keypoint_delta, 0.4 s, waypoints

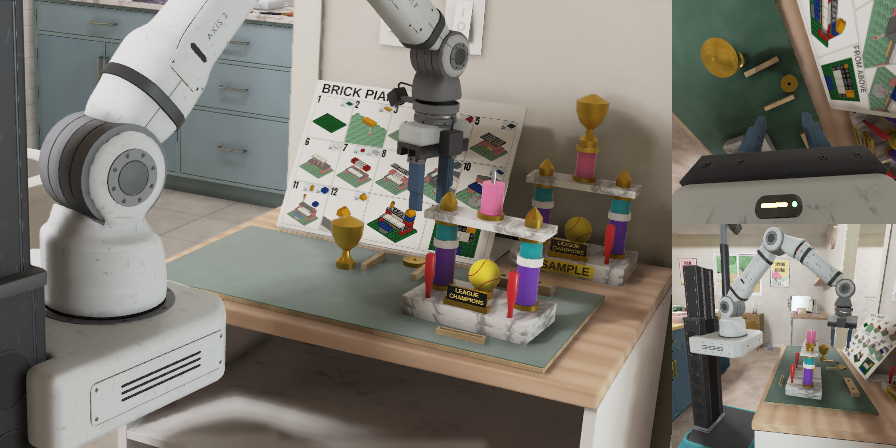R 165 441 1653, 0 100 1, 72 -1 69, 51. Base. Camera 568, 1 28 96, 100 -5 0

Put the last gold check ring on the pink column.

R487580534507500493492499507 B500500500
